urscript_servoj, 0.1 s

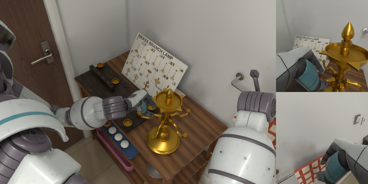R joints 56 68 -27 104 48 -69 86, 766 -505 443, 45 38 -81, 64 -76 0, 11, tips 21 36 153, 23 81 155, 8 54 92. L joints 32 4 -52 122 -30 -100 89, 565 -127 234, 43 -33 -84, -77 -63 -15, 12, tips 21 -35 154, 23 -81 155, 9 -55 92. Torso joints 538. Base. Camera 61 -608 1117, 44 51 -74, 76 -65 0
servoj([0.9689, 1.1813, -0.4648, 1.8077, 0.8451, -1.2087, 1.5064]) # right
rq_move(232) # right
set_thumb([0.021, 0.036, 0.153]) # right
set_index([0.023, 0.081, 0.155]) # right
set_middle([0.008, 0.054, 0.092]) # right
servoj([0.5602, 0.0650, -0.9157, 2.1289, -0.5302, -1.7399, 1.5584]) # left
rq_move(229) # left
set_thumb([0.021, -0.035, 0.154]) # left
set_index([0.023, -0.081, 0.155]) # left
set_middle([0.009, -0.055, 0.092]) # left
set_torso([0.538])
set_base([0.000, 0.000, 0.0000])

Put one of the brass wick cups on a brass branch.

servoj([0.9695, 1.1803, -0.4656, 1.8068, 0.8444, -1.2094, 1.5059]) # right
set_thumb([0.022, 0.036, 0.153]) # right
set_middle([0.009, 0.054, 0.092]) # right
servoj([0.5804, 0.0906, -0.8585, 2.1438, -0.4630, -1.7406, 1.5015]) # left
rq_move(220) # left
set_thumb([0.021, -0.031, 0.154]) # left
set_index([0.022, -0.085, 0.155]) # left
set_middle([0.009, -0.054, 0.093]) # left
set_base([0.000, 0.000, 0.0001])
